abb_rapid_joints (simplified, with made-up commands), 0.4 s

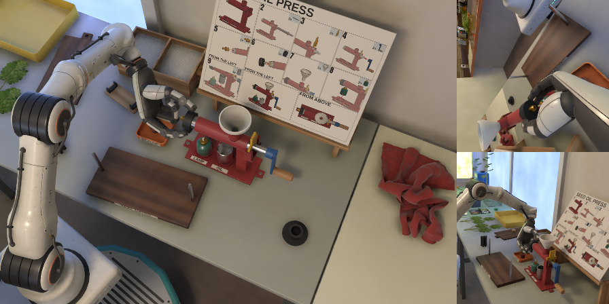R joints -24 40 81 -90 126 -136, 598 -11 155, 24 -97 -3, -63 -13 -77, 51, tips 21 30 177, 34 103 178, 9 102 178, -14 57 94, -31 55 84. Torso joints 439. Base. Camera 127 -540 1307, 36 29 -89, 62 -78 0
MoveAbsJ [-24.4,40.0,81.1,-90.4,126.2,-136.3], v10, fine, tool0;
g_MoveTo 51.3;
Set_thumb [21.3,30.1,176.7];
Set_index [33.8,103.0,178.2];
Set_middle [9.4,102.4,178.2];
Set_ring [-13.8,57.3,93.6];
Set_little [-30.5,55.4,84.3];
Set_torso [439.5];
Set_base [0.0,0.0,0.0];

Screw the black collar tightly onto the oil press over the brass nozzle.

MoveAbsJ [-24.4,39.1,82.1,-89.1,123.7,-130.7], v20, fine, tool0;
g_MoveTo 31.6;
Set_thumb [22.6,51.2,172.9];
Set_index [32.8,92.2,176.2];
Set_middle [8.3,91.9,175.3];
Set_ring [-13.8,57.3,90.6];
Set_little [-29.5,56.4,81.3];
Set_base [0.0,0.1,0.0];
